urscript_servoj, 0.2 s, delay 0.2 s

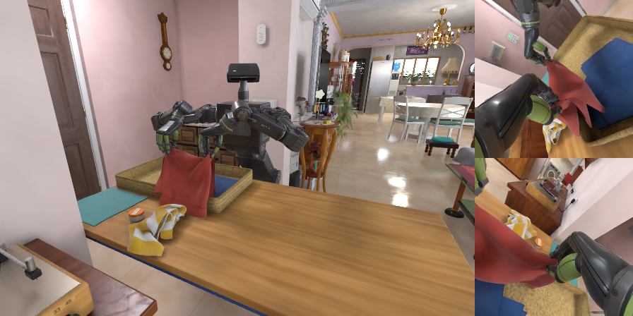R joints 84 33 -68 107 44 -91 64, 560 -106 1013, 21 0 -98, 98 0 21, 2, tips 15 31 124, 22 48 125, 2 47 125, -13 47 122, -28 49 109. L joints 77 34 -52 83 98 -77 -49, 552 95 1022, 25 -15 -96, 0 99 -16, 0, tips 17 -31 123, 21 -46 124, 5 -45 125, -12 -47 122, -28 -49 110. Torso joints 350. Base. Camera 1297 614 1295, -85 -44 -31, -46 89 -1
servoj([1.4625, 0.5846, -1.1826, 1.8737, 0.7744, -1.5811, 1.1210]) # right
rq_move(249) # right
set_thumb([0.015, 0.031, 0.124]) # right
set_index([0.022, 0.048, 0.125]) # right
set_middle([0.002, 0.047, 0.125]) # right
set_ring([-0.013, 0.047, 0.122]) # right
set_little([-0.028, 0.049, 0.109]) # right
servoj([1.3486, 0.5986, -0.9001, 1.4564, 1.7172, -1.3458, -0.8509]) # left
rq_move(255) # left
set_thumb([0.017, -0.031, 0.123]) # left
set_index([0.021, -0.046, 0.124]) # left
set_middle([0.005, -0.045, 0.125]) # left
set_ring([-0.012, -0.047, 0.122]) # left
set_little([-0.028, -0.049, 0.110]) # left
set_torso([0.350])
set_base([0.000, 0.000, 0.0000])

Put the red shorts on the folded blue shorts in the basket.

servoj([1.4182, 0.6116, -1.1955, 1.9518, 0.7409, -1.5912, 1.1690]) # right
rq_move(255) # right
set_thumb([0.018, 0.060, 0.112]) # right
set_index([0.019, 0.031, 0.116]) # right
set_middle([0.005, 0.039, 0.120]) # right
set_little([-0.028, 0.050, 0.109]) # right
servoj([1.2794, 0.6521, -0.8961, 1.5754, 1.6911, -1.2918, -0.8119]) # left
set_thumb([0.018, -0.058, 0.112]) # left
set_index([0.019, -0.031, 0.117]) # left
set_middle([0.005, -0.038, 0.120]) # left
set_base([0.000, 0.000, 0.0001])
